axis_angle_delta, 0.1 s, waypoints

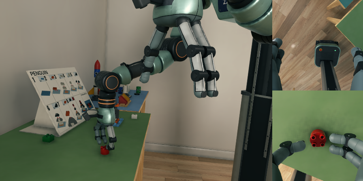R 510 -226 25, 0 0 -100, -4 -100 0, 40, tips 0 -29 129, 12 28 130, -12 28 131. L 593 190 314, 0 0 -100, 0 -100 0, 126, tips 0 75 145, 12 -74 147, -12 -74 147. Base. Camera 837 469 349, -53 -83 -15, -85 53 6

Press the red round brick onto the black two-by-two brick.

right position: 0.1 0.0 -1.2; rotation: -0.02 -0.99 -0.12 0.2; gripper: 4.0; thumb: 0.0 0.1 -0.1; index: 0.0 0.0 0.0; middle: 0.0 0.0 0.0
left position: 0.0 -0.1 0.1
base: 0.1 -0.1 0.0
